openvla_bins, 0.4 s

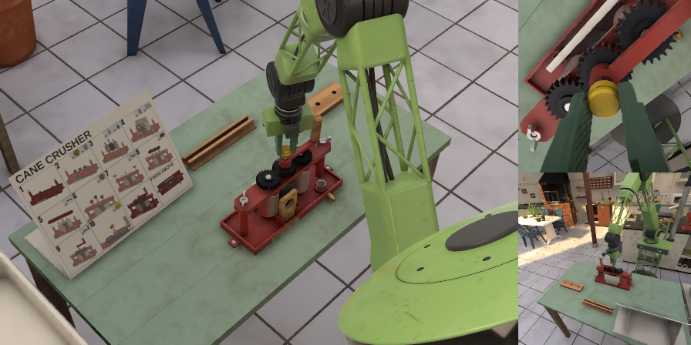R 65 -50 1783, -1 67 74, 97 -18 18, 25. Base. Camera 1499, 1 -67 -74

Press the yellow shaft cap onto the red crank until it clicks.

129 129 129 128 128 128 36 128 128 128
